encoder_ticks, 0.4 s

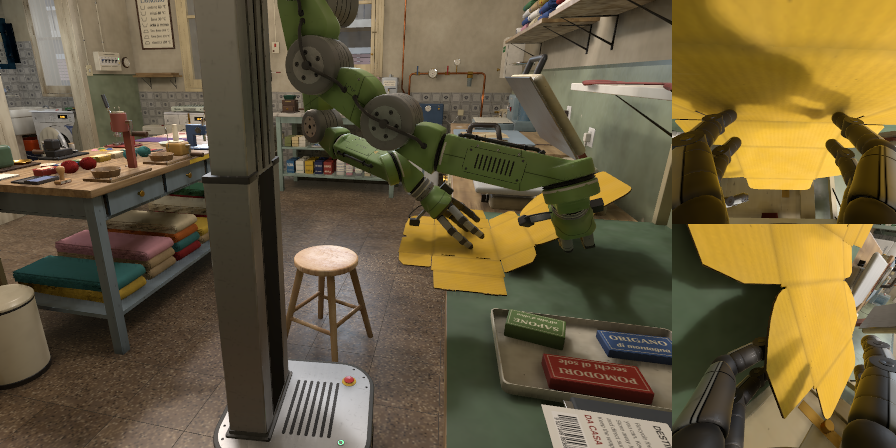R joints 17 12 32 37 80 -89 -91, 634 -161 909, 39 70 -60, -14 69 71, 78, tips 22 -5 141, 18 90 139, -18 90 139, -18 -13 146. L joints -43 -26 24 83 -29 -51 -18, 464 1 849, 79 -9 -61, 11 99 0, 106, tips 18 61 146, 18 -61 147, -18 -60 147, -18 60 147. Torso joints 817. Base. Camera 247 -1042 1218, -12 94 -33, 99 12 0
2241,2188,2411,2466,2963,1037,1008,78,22,-5,141,18,90,139,-18,90,139,-18,-13,146,1558,1751,2325,2998,1718,1463,1838,106,18,61,146,18,-61,147,-18,-60,147,-18,60,147,817,0,0,2048

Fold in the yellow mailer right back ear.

2247,2121,2460,2540,2993,950,925,88,16,-20,149,18,90,138,-18,90,139,-18,-15,146,1558,1756,2322,2990,1717,1463,1838,104,19,58,147,18,-62,147,-18,-61,147,-18,60,147,817,0,0,2048
